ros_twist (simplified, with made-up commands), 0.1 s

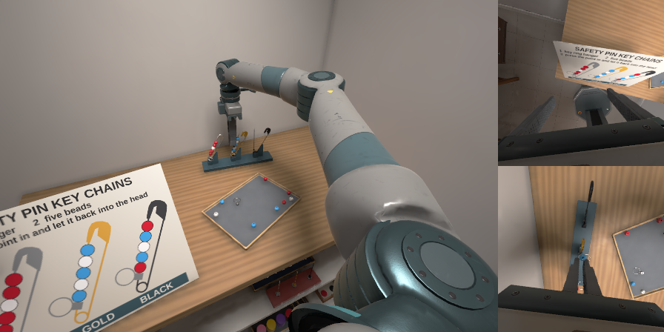R 688 -601 931, 0 0 -100, -85 52 0, 10. L 514 95 1172, 0 0 -100, 0 -100 0, 128. Base. Head -48 37. Camera 115 -66 1402, 54 -59 -60, -74 -67 0

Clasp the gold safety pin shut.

right_twist: {linear: {x: -0.013, y: -0.024, z: -0.015}, angular: {x: 0.00, y: 0.00, z: 0.00}}
right_gripper: {position: 0.010}
left_twist: {linear: {x: 0.000, y: 0.000, z: 0.000}, angular: {x: 0.00, y: 0.00, z: 0.00}}
left_gripper: {position: 0.128}
cmd_vel: {linear: {x: 0.000, y: 0.000}, angular: {z: 0.00}}
head: {pan: 0.00, tilt: 0.00}
